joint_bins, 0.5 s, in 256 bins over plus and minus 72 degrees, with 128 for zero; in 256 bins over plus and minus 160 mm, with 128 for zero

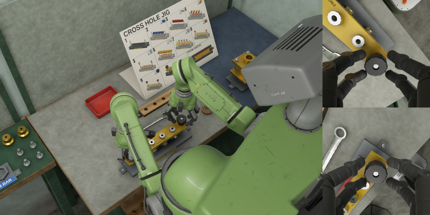R joints -12 -26 86 48 128 137 -77, 465 -120 97, -1 0 -100, -81 -59 1, 32, tips 19 -24 147, 18 24 147, -18 24 146, -18 -24 146. L joints -12 -13 56 76 105 165 72, 464 117 98, 0 0 -100, -71 71 0, 32, tips 18 24 147, 18 -24 146, -18 -23 146, -18 24 147. Torso joints 772. Base. Camera -117 445 1210, 47 -38 -79, -62 -79 1

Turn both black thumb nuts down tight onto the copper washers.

128 126 131 125 131 124 25 65 128 128 128 128 128 128 128 128 128 128 128 128 128 126 131 125 133 122 240 65 128 128 128 128 128 128 128 128 128 128 128 128 129 128 128 128
